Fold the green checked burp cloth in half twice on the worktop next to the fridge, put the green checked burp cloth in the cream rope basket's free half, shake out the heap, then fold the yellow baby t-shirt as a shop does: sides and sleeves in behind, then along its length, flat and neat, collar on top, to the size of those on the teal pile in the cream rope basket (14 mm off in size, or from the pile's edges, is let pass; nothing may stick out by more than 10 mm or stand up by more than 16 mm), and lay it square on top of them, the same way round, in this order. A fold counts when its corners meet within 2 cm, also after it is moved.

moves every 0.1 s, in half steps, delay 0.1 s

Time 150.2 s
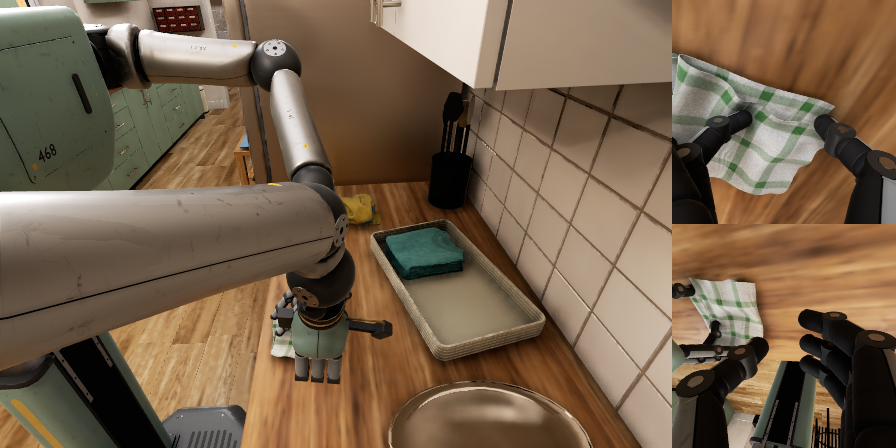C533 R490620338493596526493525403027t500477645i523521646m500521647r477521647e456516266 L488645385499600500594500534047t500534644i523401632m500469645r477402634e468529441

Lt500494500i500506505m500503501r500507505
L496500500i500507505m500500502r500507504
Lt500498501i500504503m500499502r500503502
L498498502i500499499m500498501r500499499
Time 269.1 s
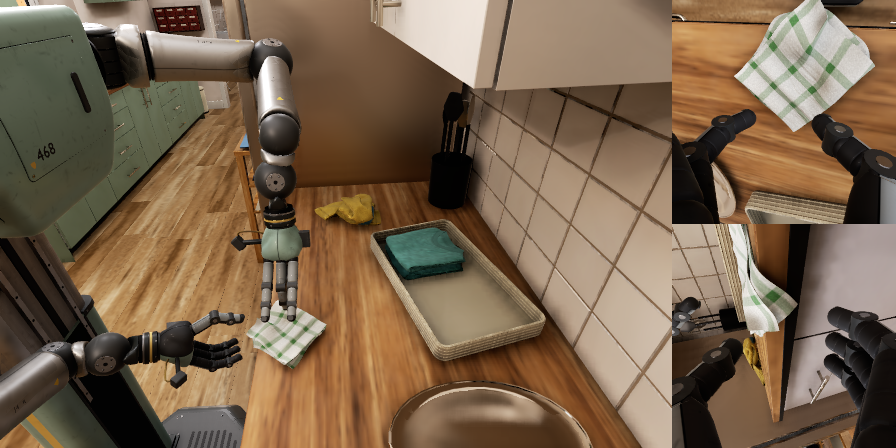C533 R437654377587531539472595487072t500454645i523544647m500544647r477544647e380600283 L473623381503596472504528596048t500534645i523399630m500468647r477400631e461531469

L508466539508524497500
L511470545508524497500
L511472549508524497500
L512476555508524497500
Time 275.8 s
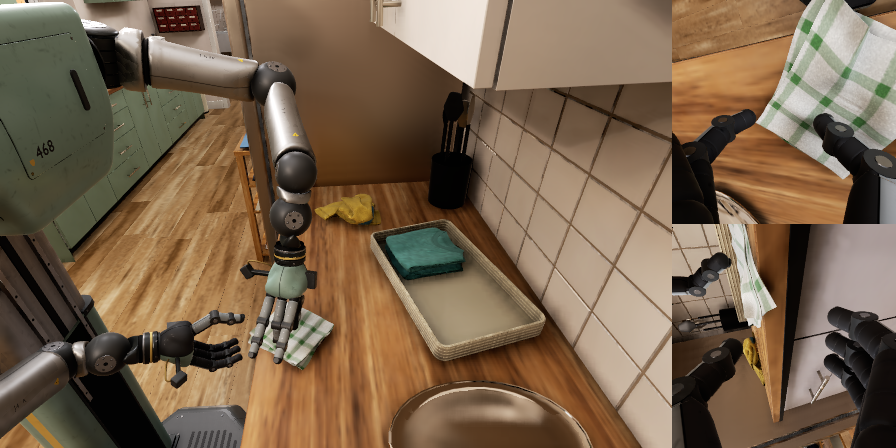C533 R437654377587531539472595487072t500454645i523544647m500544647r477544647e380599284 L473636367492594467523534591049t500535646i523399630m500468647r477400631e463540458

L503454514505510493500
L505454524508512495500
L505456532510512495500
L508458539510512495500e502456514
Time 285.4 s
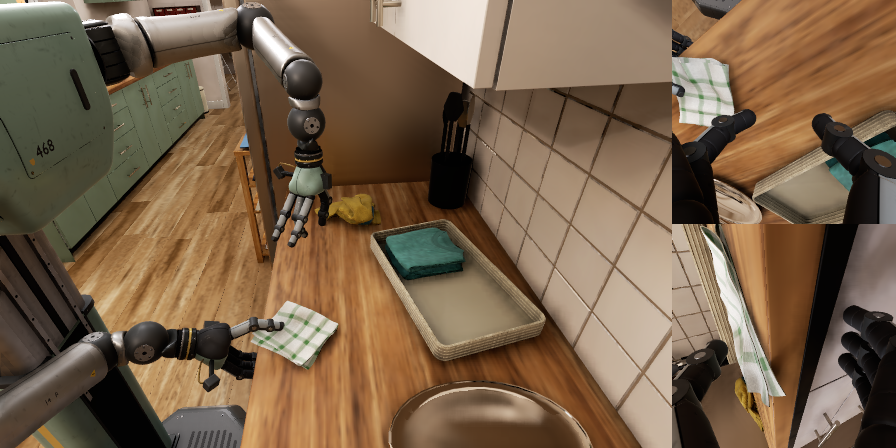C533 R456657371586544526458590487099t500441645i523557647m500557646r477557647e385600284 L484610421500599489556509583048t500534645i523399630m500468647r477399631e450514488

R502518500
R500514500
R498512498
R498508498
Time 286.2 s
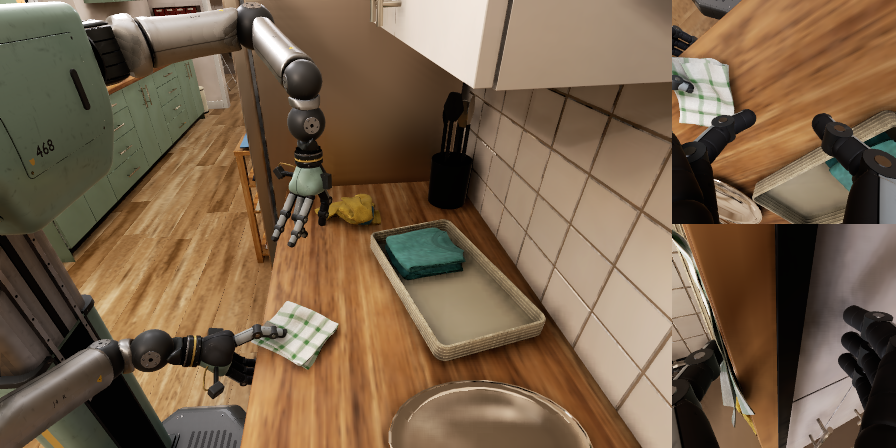C533 R457663371586543526458590488100t500440645i523557647m500557646r477557647e386601286 L484610421500599489556509583048t500534645i523399630m500468647r477399631e450514488

hold
R496500498t500501500
R494500499502500498500
R490502499502500496500t500502500
R488502501501500494500
R488502501501498492500
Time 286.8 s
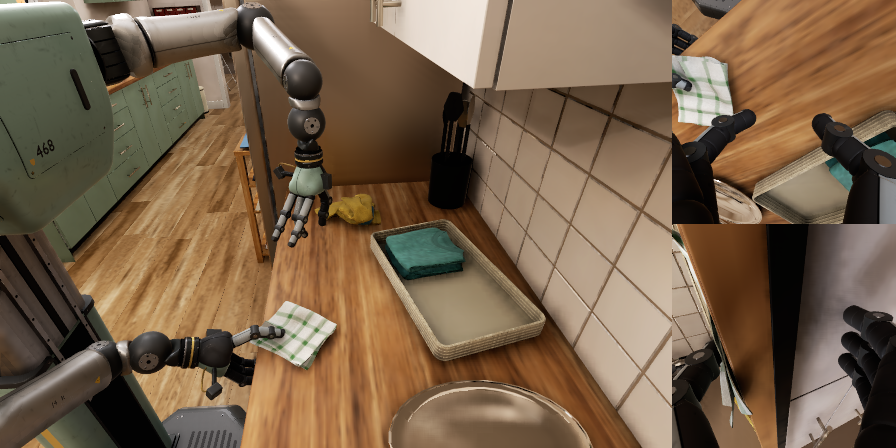C533 R456663371587541526460591488100t500440645i523557647m500557646r477557647e385601287 L484610421500599489556509583048t500534645i523399630m500468647r477399631e450514488

R488502499501498492500
R488500499503500494500
R488502499503500494500t500503500
R490502499501500494500
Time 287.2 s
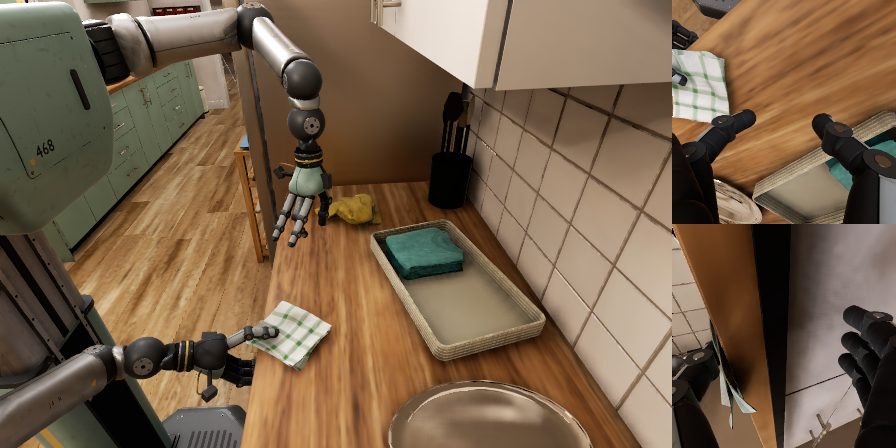C533 R453663372589536528465593490100t500440645i523557647m500557646r477557647e383601288 L484610421500599489556509583048t500534645i523399630m500468647r477399631e450514488

R490502499501500494500
R490502499502500496500t500503501
R492500499502500496500
hold
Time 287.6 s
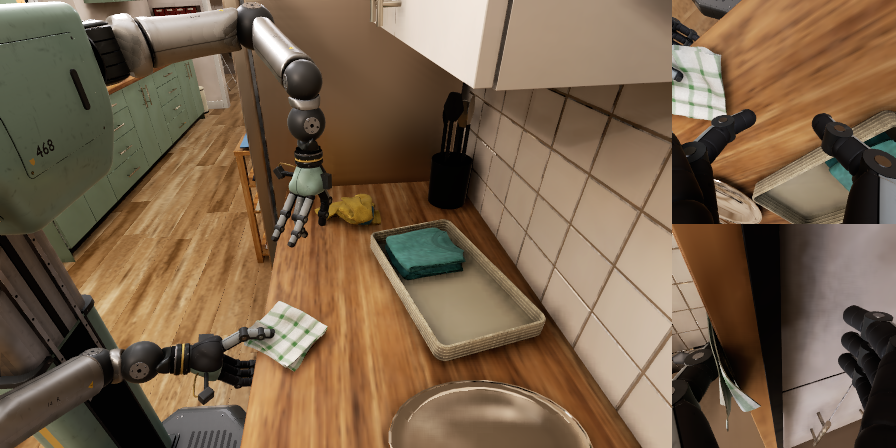C533 R452664372590532528469595490100t500440645i523557647m500557646r477557647e382602289 L484610421500599489556509583048t500534645i523399630m500468647r477399631e450514488

R496500500t500504501
hold
hold
hold
R496492498
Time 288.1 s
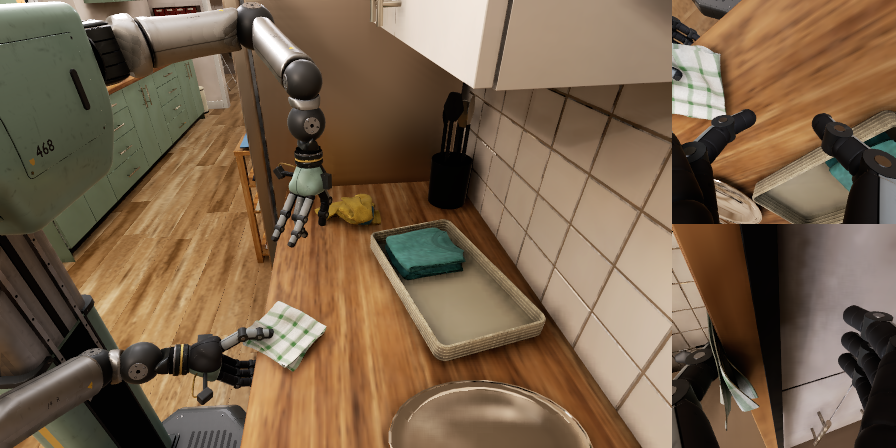C533 R452664372591531528470595491100t500440645i523557647m500557646r477557647e382602290 L484610421500599489556509583048t500534645i523399630m500468647r477399631e450514488

R494484499
R494480499
R494482499t500499500
R496488498
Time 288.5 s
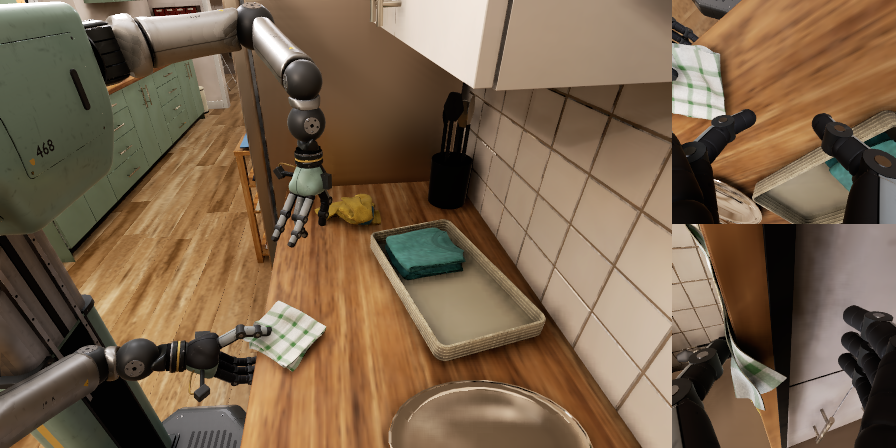C533 R451660372591532528470595491097t500443646i523557647m500557646r477557647e381601289 L484610421500599489556509583048t500534645i523399630m500468647r477399631e450514488

Rt500498499
hold
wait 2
R498494500t500502500i500500499m500498500r500499499
R498490502t500506500i500496499m500494500r500496499
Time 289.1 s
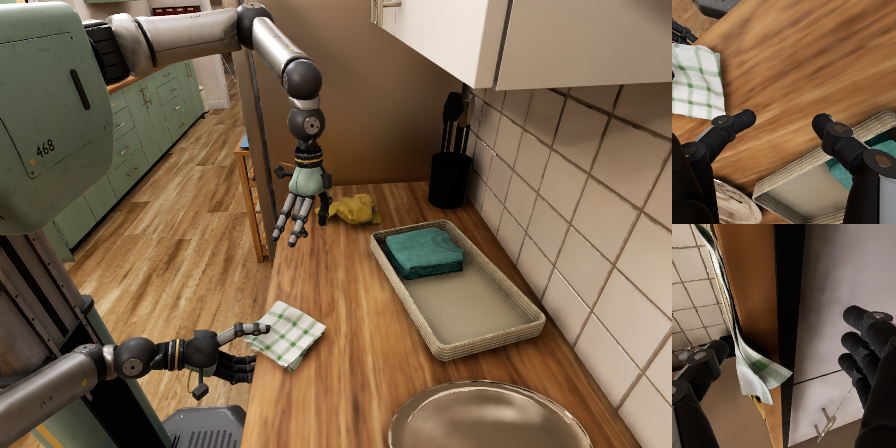C533 R450660372591532528470595491099t500441645i523557647m500557646r477557647e381601288 L484610421500599489556509583048t500534645i523399630m500468647r477399631e450514488

R500490502t500509500i500493500m500491500r500492500
R502490504t500511500i500490500m500489500r500490500
R502488504i500489500m500488500r500489500
R500488504t500506500i500488500m500488500r500488500
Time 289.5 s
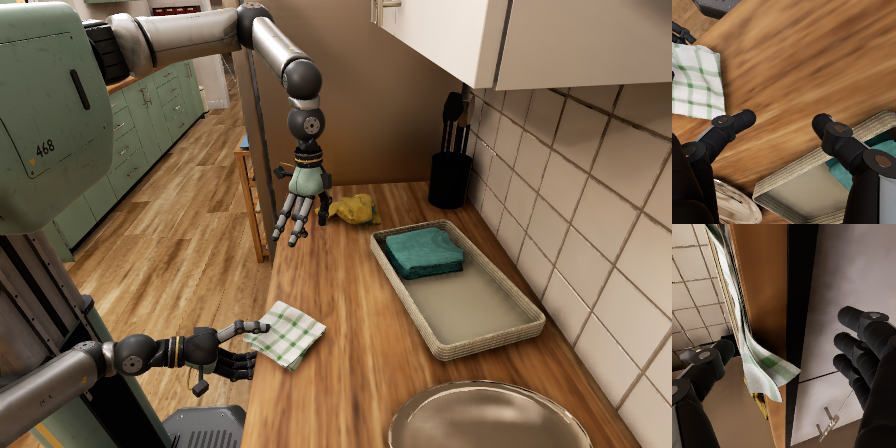C533 R451658372591532528470595491084t500448645i523551647m500549646r477551646e381601288 L484610421500599489556509583048t500534645i523399630m500468647r477399631e450514488

R500488504t500505500i500488500m500488500r500488500
R500488504t500506500i500488500m500488500r500488500
R500488504t500507500i500488500m500488500r500488500
R498490502t500509500i500488500m500497500r500488500
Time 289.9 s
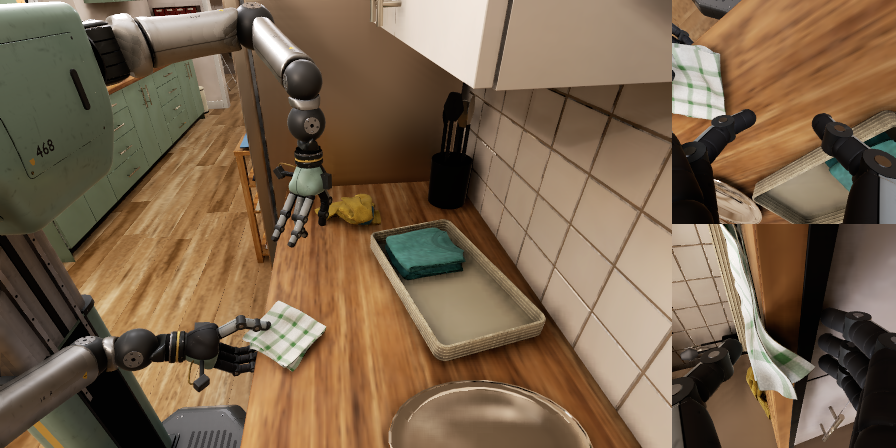C533 R451655373591532528470595491064t500455645i523537647m500536646r477537646e382601288 L484610421500599489556509583048t500534645i523399630m500468647r477399631e450514488

R498486502t500510500i500501500m500501500r500488500
R496484500t500511500i500500499r500488500
R494482501t500512500r500499500
R492482501t500512500i500500499m500499500
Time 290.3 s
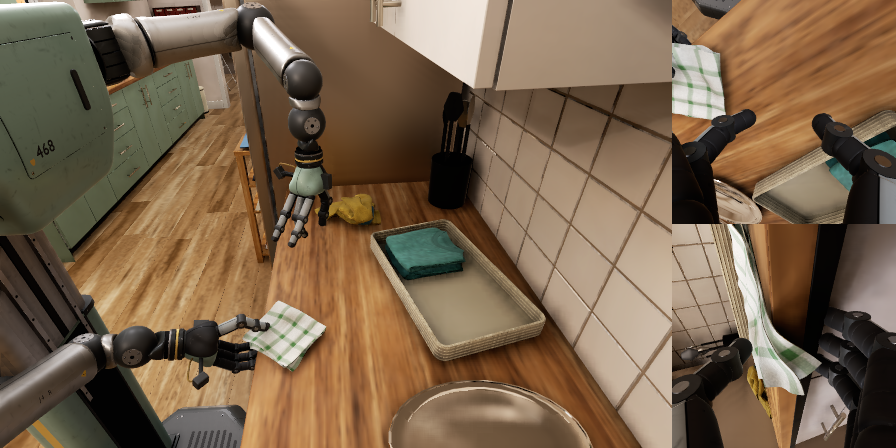C533 R451654374590532528469595490057t500464645i523541647m500539647r477531648e381601287 L484610421500599489556509583048t500534645i523399630m500468647r477399631e450514488

R490482499t500512500i500500499m500499500
R490486497t500500499r500496499e506498495
R492490497t500503499i500493500m500495500r500494499
R494492497t500504498i500492500m500493499r500492498
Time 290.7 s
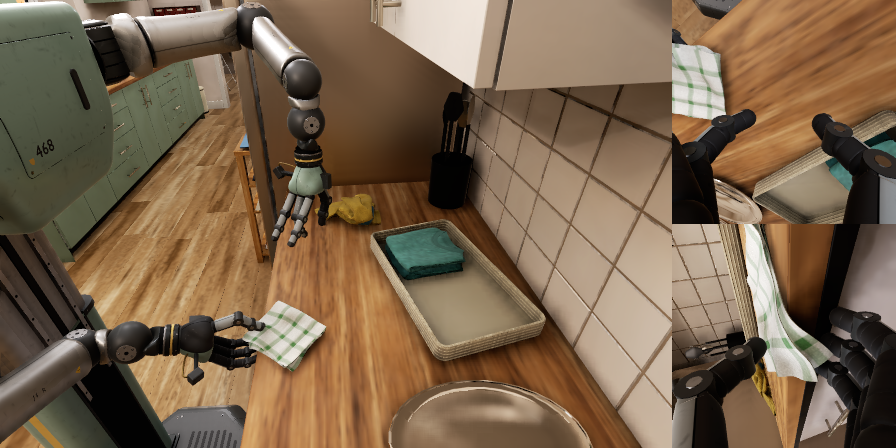C533 R449651374591531528470595491046t500476645i523545646m500539647r477529647e381600286 L483610421500599489556509583048t500534645i523399630m500468647r477399631e450514489

R494492497
R494492497r500496499
R496494498t500504499i500494500m500497500r500497500
R496494498t500505499i500495500m500496500r500497500
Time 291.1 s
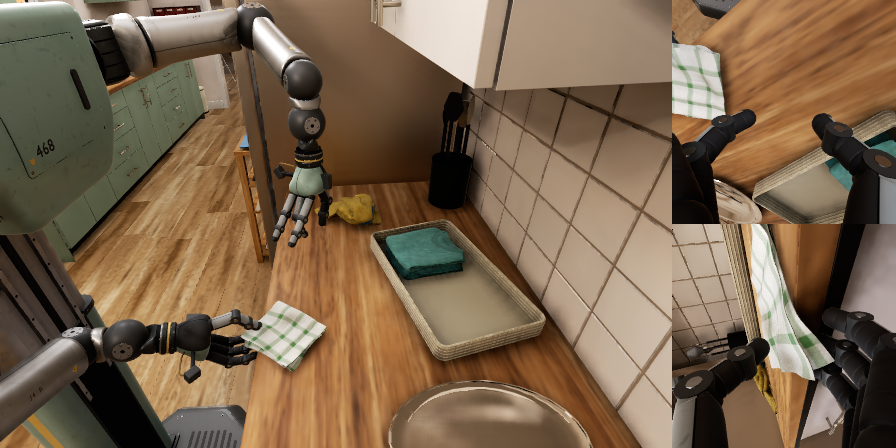C533 R449649373591532528470595491037t500479643i523539646m500533646r477522645e381600285 L484610421500599489556509583048t500534645i523399630m500468647r477399631e450514488

R496494498i500496500r500497500
R496494498t500504500i500496500m500496500r500496500
R496492498t500504500i500496500m500497500
R496492498t500496502i500499500m500500501r500501501
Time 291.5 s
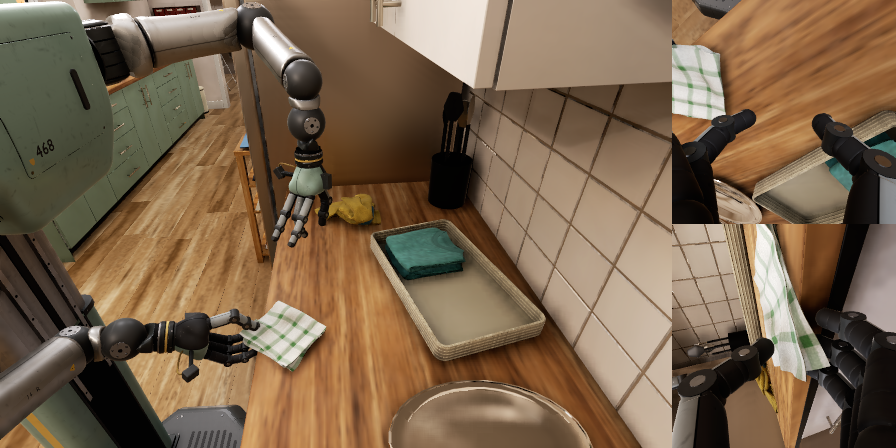C533 R448648373591532528470595491029t500483643i523534646m500529646r477519646e381600285 L484610421500599489556509583048t500534645i523399630m500468647r477399631e450514488

R496492498t500497502i500497500m500497500r500500501
R498492498i500494500m500494500
Ri500490500m500490500
R498498500t500499501i500489500m500495500
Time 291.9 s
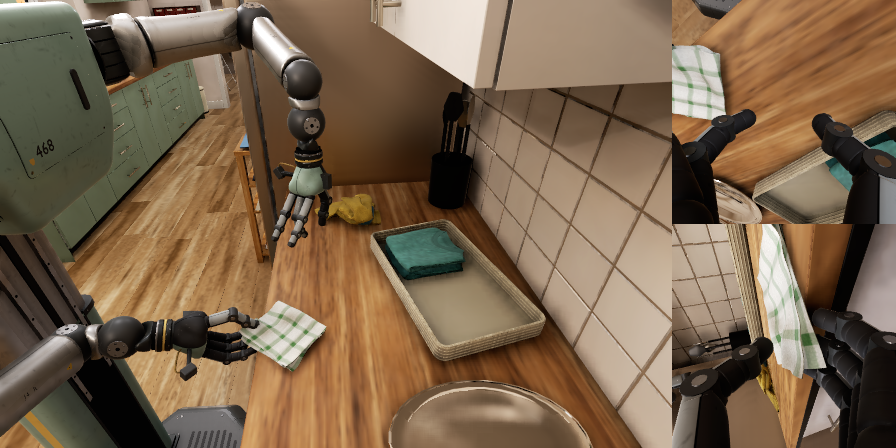C533 R448647373590532528470595491028t500481644i523531646m500526646r477518646e381600284 L484610421500599489556509583048t500534645i523399630m500468647r477399631e450514488

Ri500490500m500496500
Ri500495500m500497500
Rt500501500i500500499m500499500r500499500
Rt500501500i500497500m500498500r500501500
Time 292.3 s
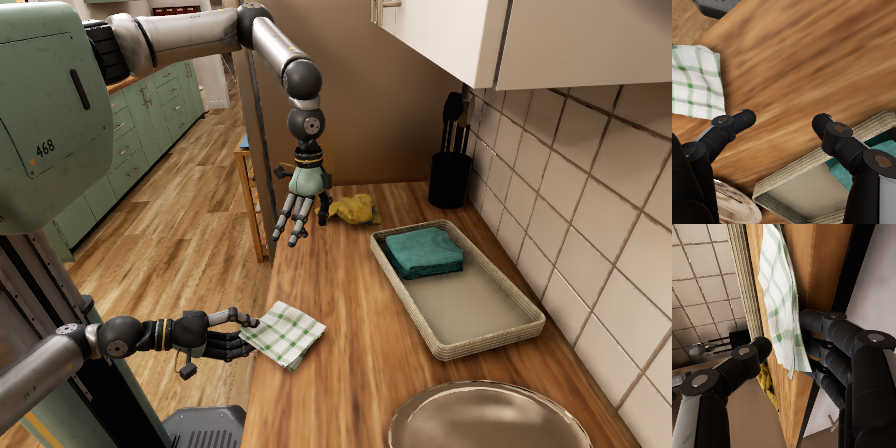C533 R448646373591532528470595491022t500480645i523520647m500519646r477518647e381600284 L484610421500599489556509583048t500534645i523399630m500468647r477399631e450514488

Rt500500499r500501500
Rt500499500r500501500
Rt500499500i500499500
hold
Rt500501500i500498500m500499500r500498500
R500498498t500505500i500495500m500495500r500495500
R502498500
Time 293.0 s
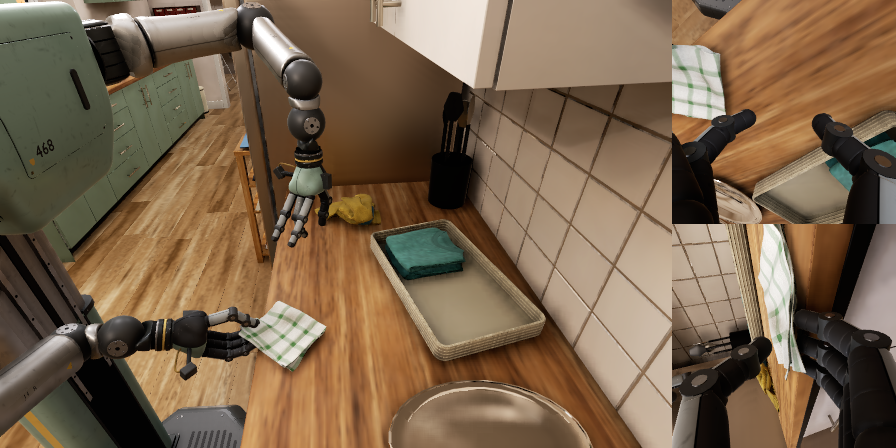C533 R448646373591532528470595491020t500481645i523517647m500517646r477518647e381600284 L484610421500599489556509583048t500534645i523399630m500468647r477399631e450514488

R502498500t500505500i500495500m500495500r500495500
R502498500t500505500i500495500m500495500r500495500
Rt500505500i500495500m500495500r500495500
R502496500t500505500i500495500m500495500r500495500
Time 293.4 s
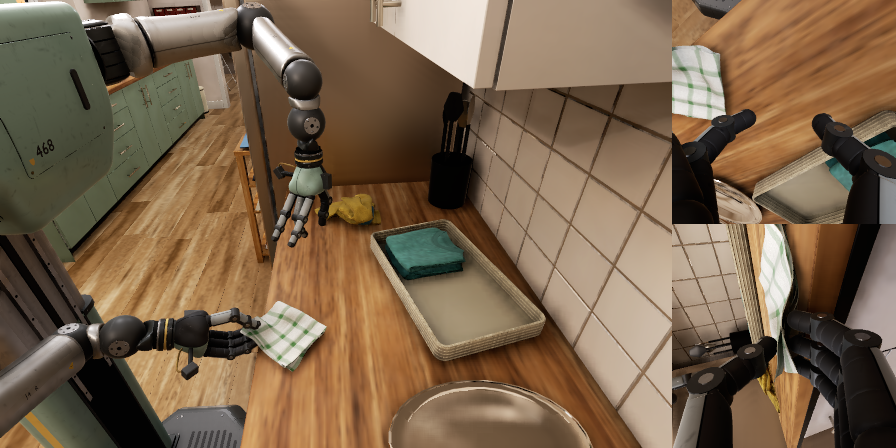C533 R449646373591532528470595491009t500486645i523512647m500512647r477512647e381600284 L484610421500599489556509583048t500534645i523399630m500468647r477399631e450514488

Rt500505500i500495500m500495500r500495500
R502498498t500505500i500495500m500495500r500495500
Rt500505500i500495500m500494500r500495500
Rt500506500i500494500m500493499r500494500
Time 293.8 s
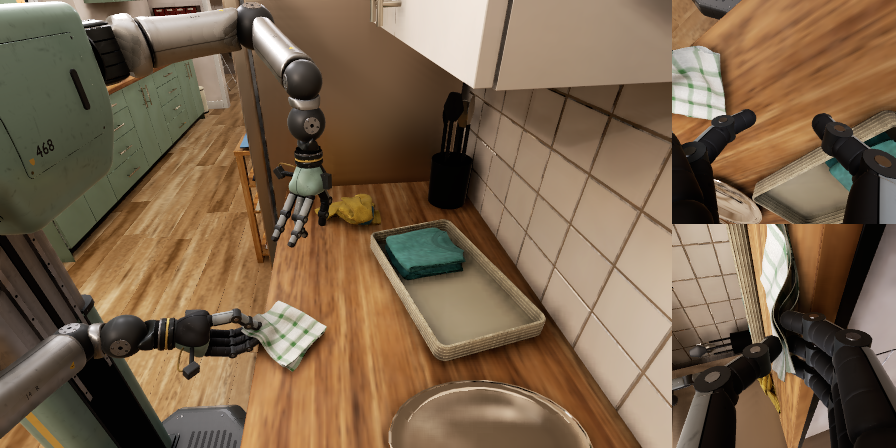C533 R449646373591532528470595491002t500490646i523506647m500509648r477506647e381600284 L484610421500599489556509583048t500534645i523399630m500468647r477399631e450514488

Rt500502499m500494499r500494500
Rt500507497i500498499m500494497r500497499
Rt500511495i500496498m500491496r500495497
R498498500t500514494i500496498m500490496r500495497
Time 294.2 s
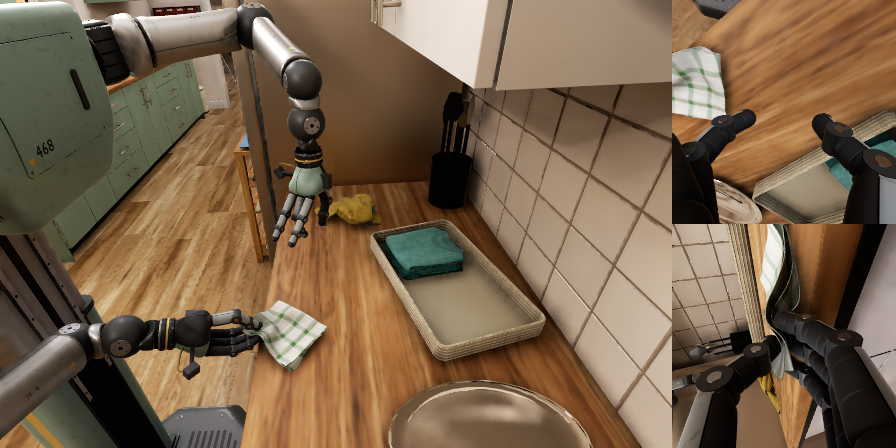C533 R449646373591532528470595491002t500489646i523501647m500509648r477503647e381600284 L484610421500599489556509583048t500534645i523399630m500468647r477399631e450514488

hold
hold
hold
hold
R500496498500500502500 L498498502
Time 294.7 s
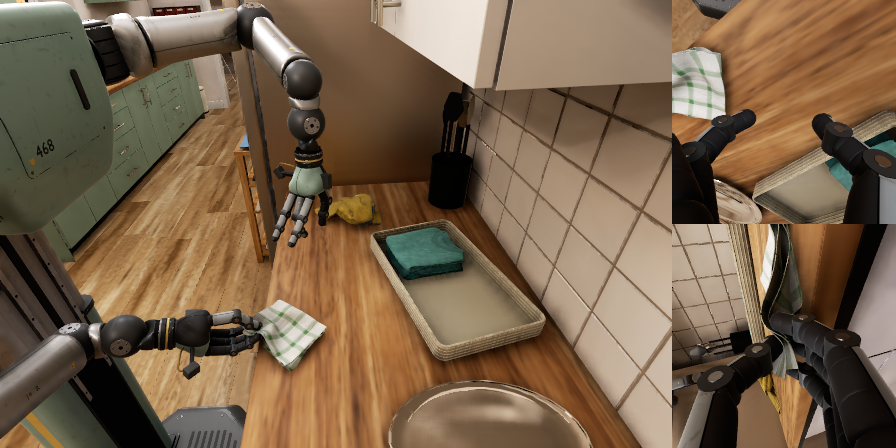C533 R449646373591532528470595491001t500491646i523498645m500509649r477502646e381600284 L484610421500599489556509583048t500534645i523399630m500468647r477399631e450514488

R502492498500500504500 L497496508500502500500
R506488497501500508500 L496496515502504500500
R508484499501500512500 L496494521502506500500
R512478499500498516500 L495492527502506500500
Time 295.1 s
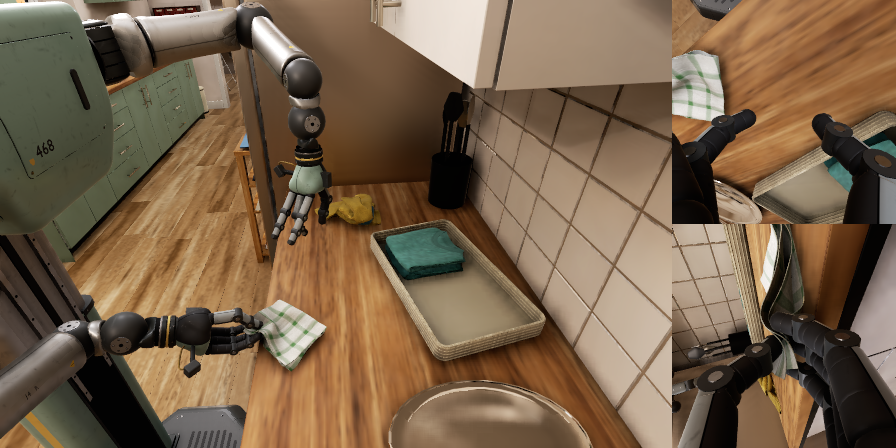C533 R450645373589534529467594491001t500491646i523498645m500510649r477502646e382599283 L483610423500599489557509582048t500534645i523399630m500468647r477399631e449514490

R516474498500498520500 L494492533502508498500
R518472498502498522500 L496492535504508498500
R518470498502498522500 L496492535504508500500
R516472496502498520500 L495492533502508500500
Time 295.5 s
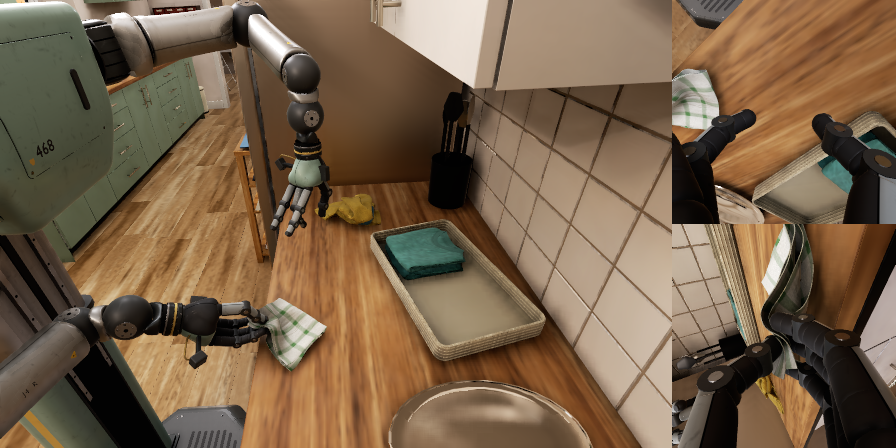C533 R454640373583547530454588491001t500491646i523498645m500510649r477502646e385597279 L483609430500600491561507579048t500534645i523399630m500468647r477399631e445513494

R516472496502498520500 L494492535502508500500
R516472498500498520500 L494492535504508500500
R516474498500498520500 L495492533504508500500
R514478498502498516500 L495494527502506498500
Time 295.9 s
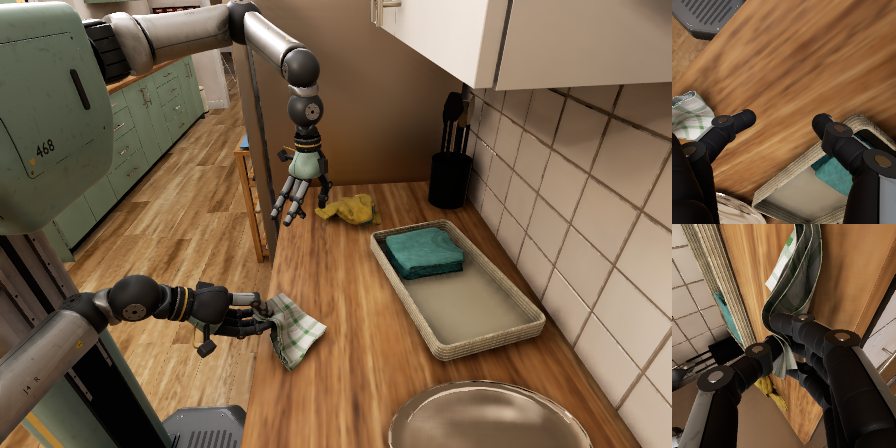C533 R457634373575559531440580491001t500491646i523498645m500510649r477502646e390596277 L482607438500600493566505575048t500534645i523399630m500468647r477399631e441512498

R510482497502500514500 L496494521502504498500
R506486497501500510500 L496496515502504500500
R500490500501498506500 L497496508
hold
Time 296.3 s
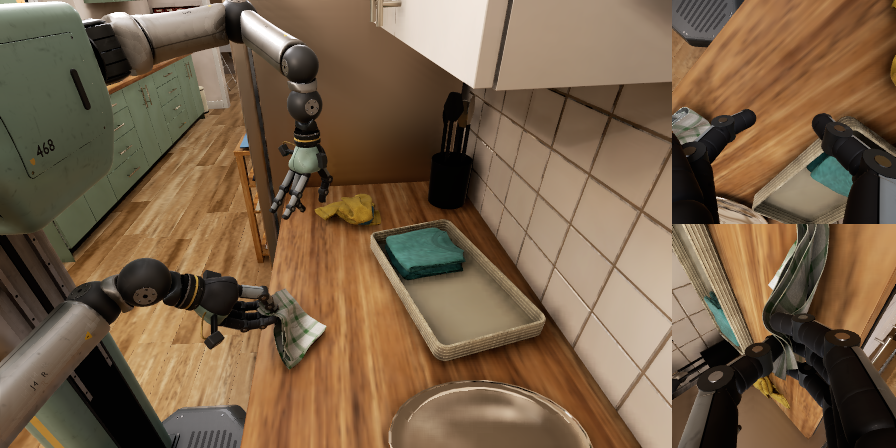C533 R460631373568566532432573492001t500491646i523498645m500510649r477502646e394595275 L482606443500600495569504572048t500534645i523399630m500468647r477399631e439511500

hold
hold
hold
hold
R504492500500502500500 L496498502500502500500
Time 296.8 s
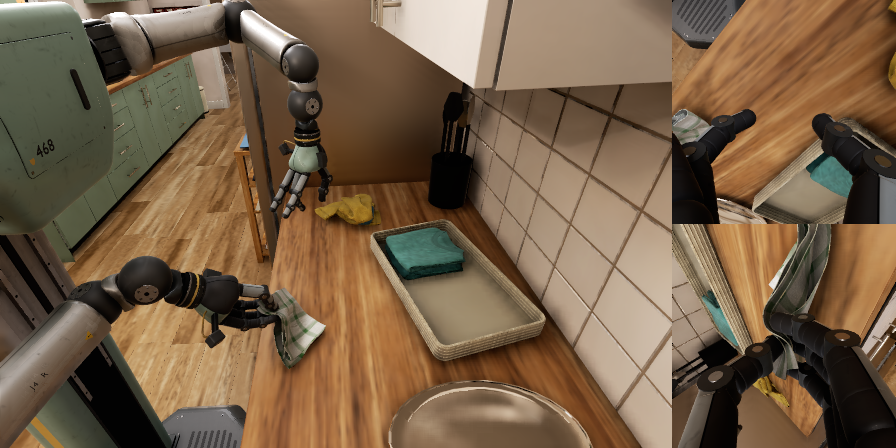C533 R460630373567567533432572491001t500491646i523498645m500510649r477502646e395595275 L482606443500600495569504572048t500534645i523399630m500468647r477399631e438511500

R510484499498502502500 L497496506
R520472500496502504500 L497496512502504500500
R528464499495504507500e541506524 L498496518502506500500e492490505
R532460503495504509500e587494525 L496494523502506500500
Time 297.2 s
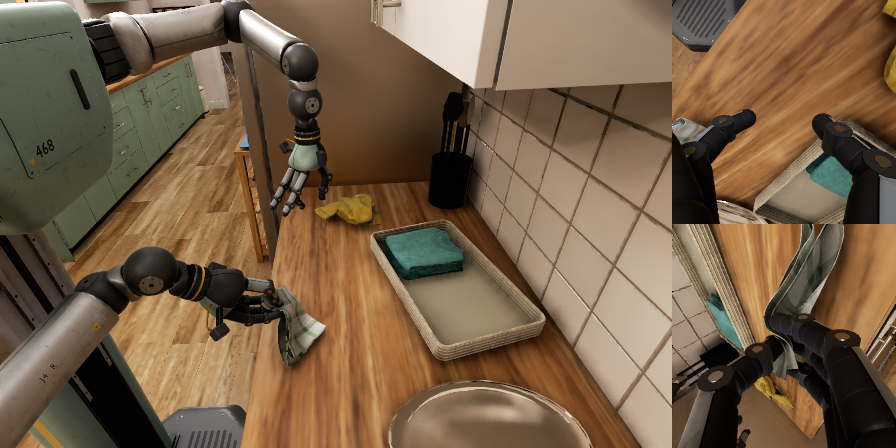C533 R463626373566569530430571491001t500491646i523498645m500510649r477502646e397596277 L482606445500600495571503570048t500534645i523399630m500468647r477399631e437511501

R537456504495504509500e637470521 L496492523502506500500
R542450501495504511500e659446519 L495494525502506500500
R546446501493504513500e630442516 L497494528502508500500
R550442501491506513500e573466520 L495492531502508500500e487482507
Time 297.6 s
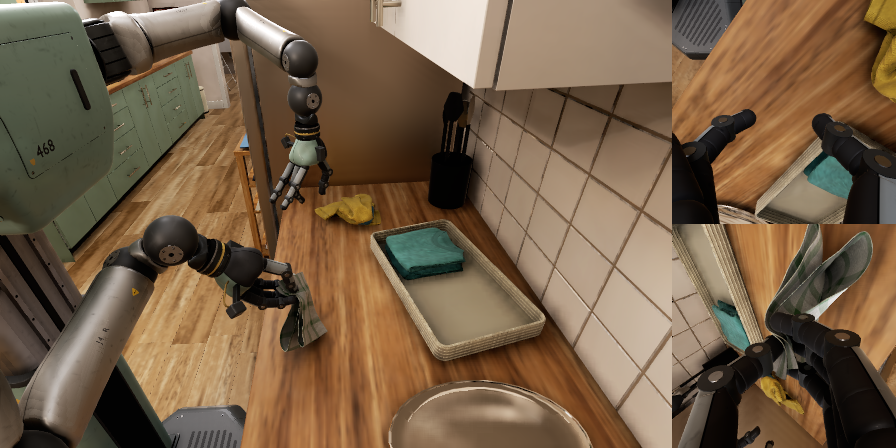C533 R473617373562574526425565491001t500491646i523498645m500510649r477502646e422590281 L481605451500600497574502567048t500534645i523399630m500468647r477399631e435510503

R550440501491506511500e529494529 L491490531502508500500e487476505
R548442501493506509500e512508537 L491490529504508500500
R550444501494508505500e512508541 L493492529504508500500
R548450501496508502500e512506537 L497492526502506500500
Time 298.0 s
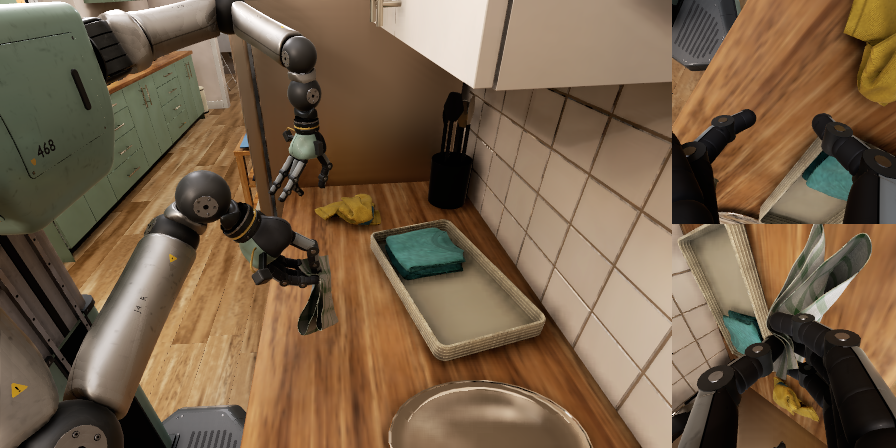C533 R485605373557580518420559491001t500491646i523498645m500510649r477502646e433585286 L480603458500600499578501562048t500534645i523399630m500468647r477399631e431506505

R540462500498508500500e511506531 L498494522502506500500
R530472499498506498500e509504523 L498496514
R520478498e504504518 L497496508502502500500
R510486497500502498500e499504512 L496496502
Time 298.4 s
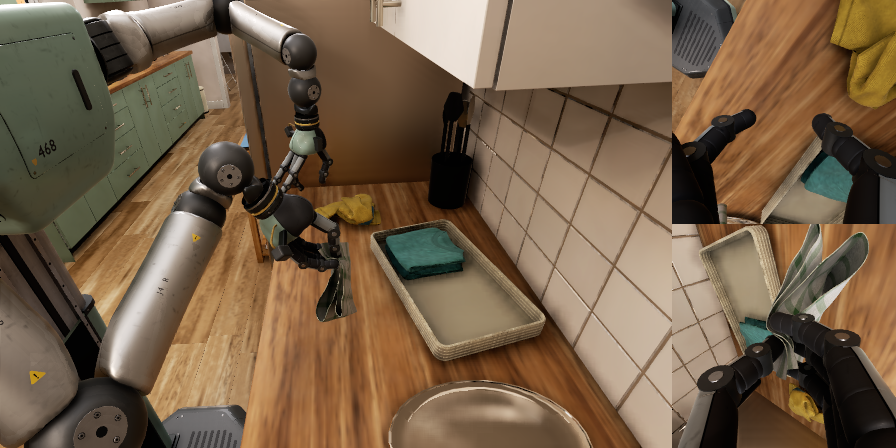C533 R493597374557581514419558494001t500491646i523498645m500510649r477502646e436586292 L480603463500600500580500559048t500534645i523399630m500468647r477399631e428506507

hold
hold
hold
hold
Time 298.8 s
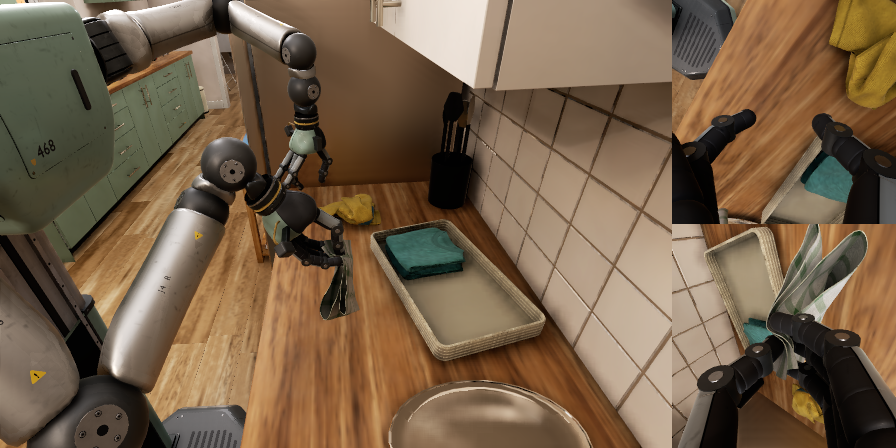C533 R494596373557581513419558494001t500491646i523498645m500510649r477502646e436586293 L480603463500600500581500559048t500534645i523399630m500468647r477399631e428506507

hold
L498496496
hold
L498496496500502498500
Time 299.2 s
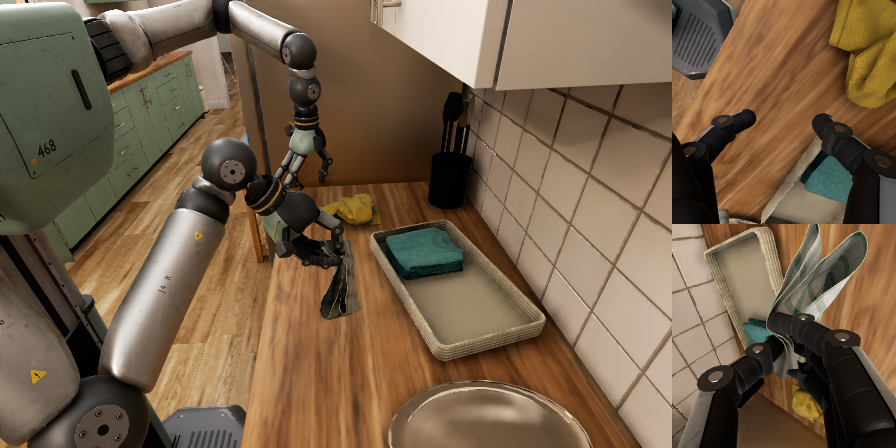C533 R494596373557581513419559494001t500491646i523498645m500510649r477502646e436586293 L480602463500600500581500559048t500534645i523399630m500468647r477399631e428506507

hold
L498498498500500500500
hold
hold
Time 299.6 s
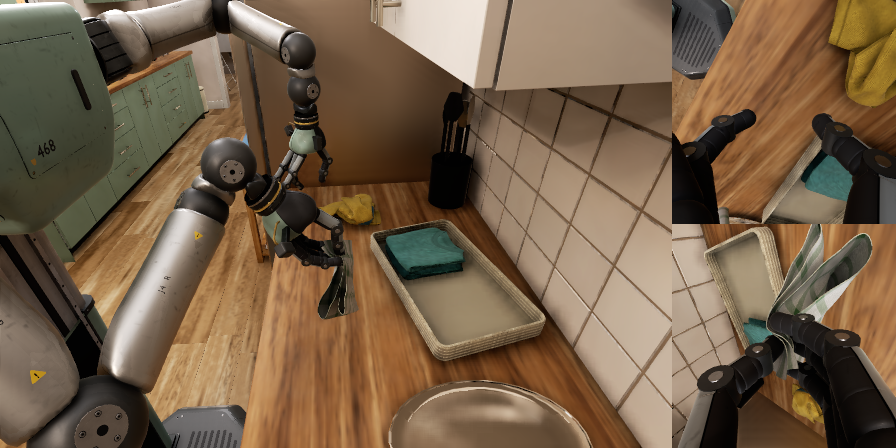C533 R494596373558581513419559494001t500491646i523498645m500510649r477502646e436586293 L480602463500600500581500559048t500534645i523399630m500468647r477399631e428506507

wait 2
R502496500t500511495
R510494501500502500500t500510496m500489496r500497499e496508515
R520492500498504500500i500501500m500490496e492512523
R528492501498506498500t500509496e493512527
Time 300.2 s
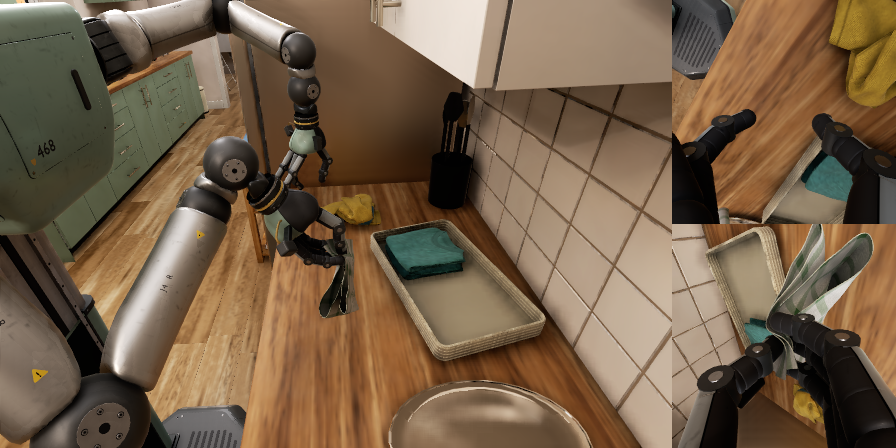C533 R496596374558581513419559494001t500491646i523498645m500510649r477502646e436586295 L480602463500600500581500559048t500534645i523399630m500468647r477399631e428506507

R538490502500506498500e497510532
R549486503500508498500e502508538
R553486504500508498500t500508497r500498499e505506542
R557486504498508496500e507504544
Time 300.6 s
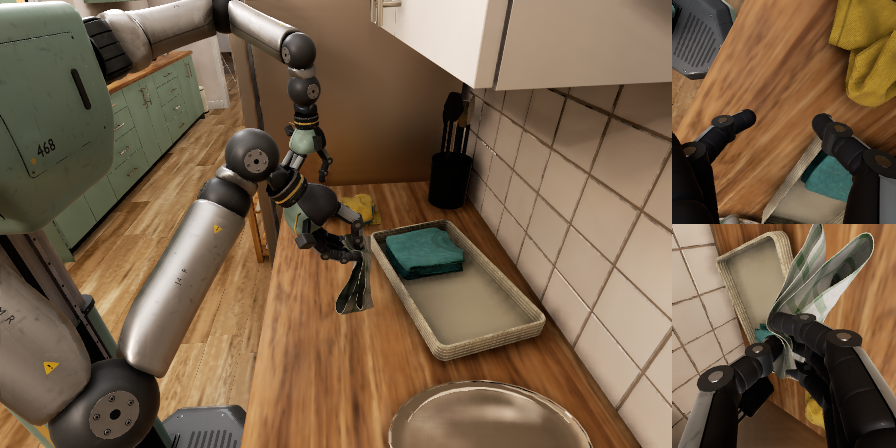C533 R504594374558581509419559498001t500491646i523499645m500510649r477502647e436588301 L480602463500600500581500559048t500534645i523399630m500468647r477399631e428506507

R557488504498510496500e509500541
R557490504500510498500m500491497
R557490504500508498500
R559492506498508496500
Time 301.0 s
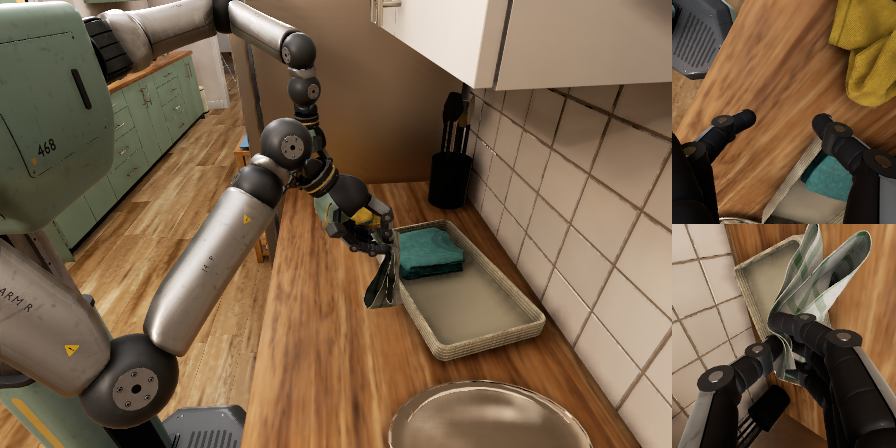C533 R517592376560580504420560502002t500491646i523499645m500510649r477503647e438588310 L480602463500600500581500559048t500534645i523399630m500468647r477399631e428506507

R559494506498510496500
R561494503500510496500
R559496506500508496500
R557498506500506496500
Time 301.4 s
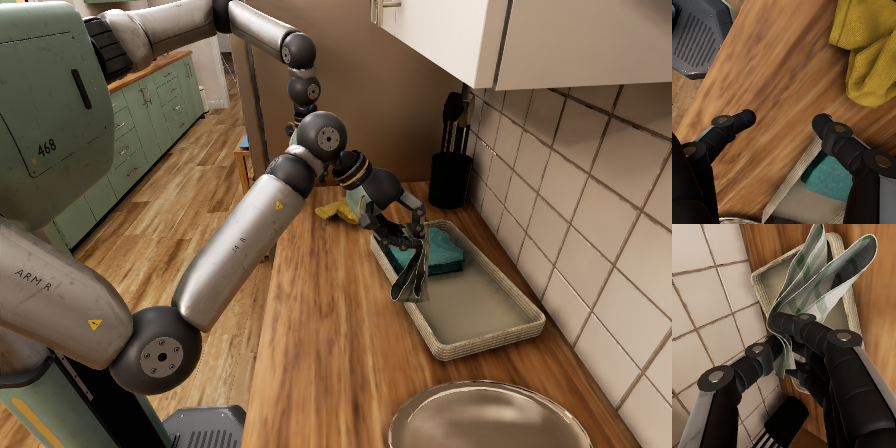C533 R531591377561579498421561507002t500491646i523499645m500510649r477503647e444583316 L480602463500600500581500559048t500534645i523399630m500468647r477399631e428506507

R559498506500506496500
R561498505500506498500
R559500506498506498500
R559500506498506496500
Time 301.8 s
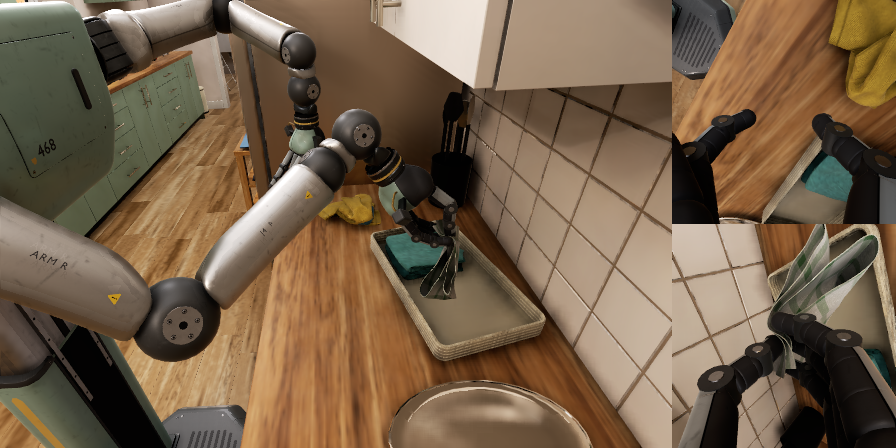C533 R545592379563578494423563510002t500491646i523499645m500510649r477503647e449578324 L480602463500600500581500559048t500534645i523399630m500468647r477399631e428506507

R559500508500508496500
R559502508500508496500
R561502507500506496500
R561504505500506496500
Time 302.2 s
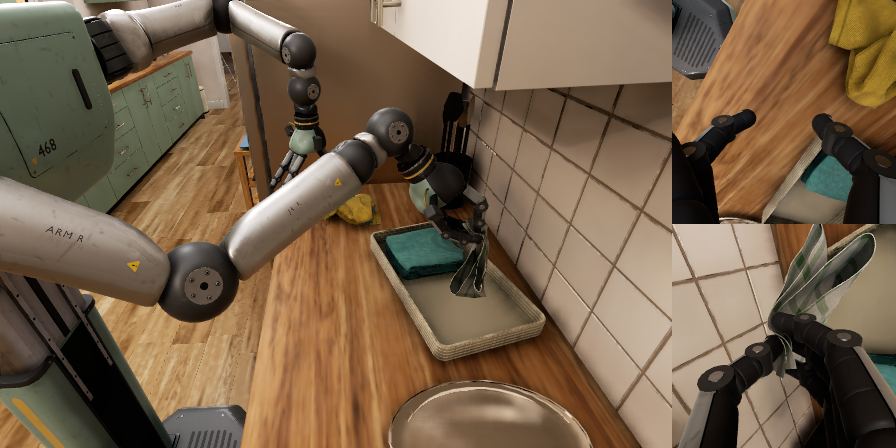C533 R558593381564576490425564513002t500491646i523499645m500510649r477503647e454570332 L480602463500600500581500559048t500534645i523399630m500468647r477399631e428506507

R557504508500506496500
R553504508500506498500
R543504505500504498500
R533502505500504498500
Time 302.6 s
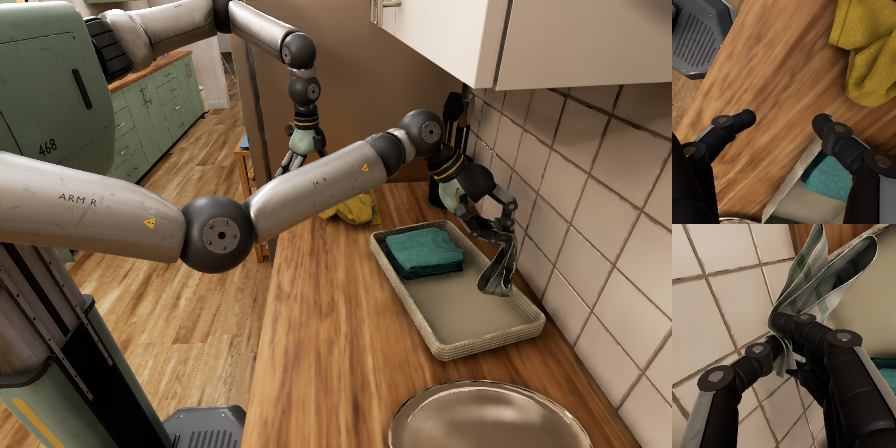C533 R572594383564575486426566517002t500491646i523499645m500510649r477503647e459558342 L480602463500600500581500559048t500534645i523399630m500468647r477399631e428506507

R520502500
R510498499
R502500496500500498500
R498496496
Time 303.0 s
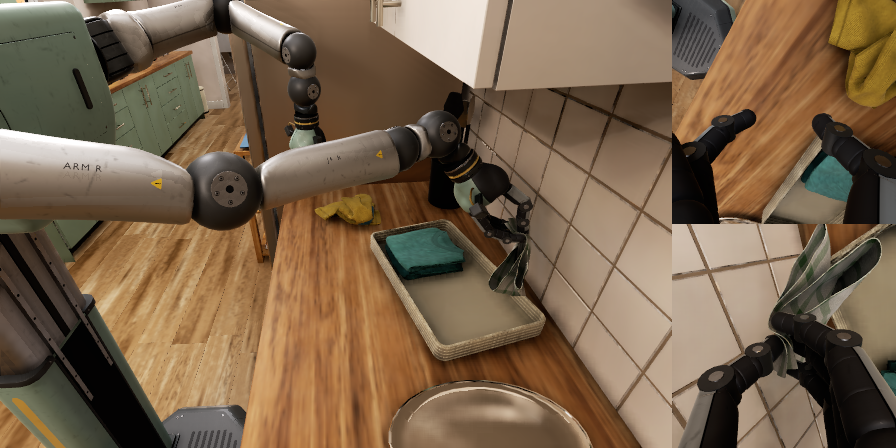C533 R578595384564575484427566518002t500491646i523499645m500510649r477503647e461549348 L480602463500600500581500559048t500534645i523399630m500468647r477399631e428506507

hold
hold
hold
hold
R491496495
